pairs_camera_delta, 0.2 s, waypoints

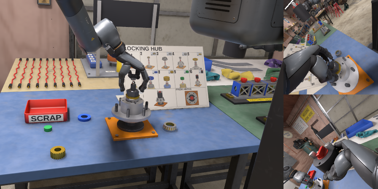R 363 -198 1028, -97 22 -8, -16 -37 92, 77, tips 11 1 123, 28 93 125, 6 95 125, -17 95 121. L -35 -25 986, -8 93 36, -96 2 -27, 55, tips 17 -11 124, 27 -82 124, 6 -83 124, -13 -40 67. Base. Camera 505, 8 -93 -36

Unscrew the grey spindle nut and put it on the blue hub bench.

R: position x=+2 y=-1 z=+0 rotation rx=+0.7 ry=+0.1 rz=-0.4 grip=-15 thumb thumb_x=+7 thumb_y=+42 thumb_z=-5 index index_x=-2 index_y=-24 index_z=+0 middle middle_x=+0 middle_y=-14 middle_z=-1 ring ring_x=+1 ring_y=-6 ring_z=+0 | L: position x=+2 y=+0 z=+1 rotation rx=-2.3 ry=+25.6 rz=+10.0 grip=-1 thumb thumb_x=+0 thumb_y=+0 thumb_z=+0 index index_x=+0 index_y=+1 index_z=+1 middle middle_x=+0 middle_y=+0 middle_z=+0 ring ring_x=+0 ring_y=+0 ring_z=+0 | base forward=+0 left=+0 turn_left=+0.0
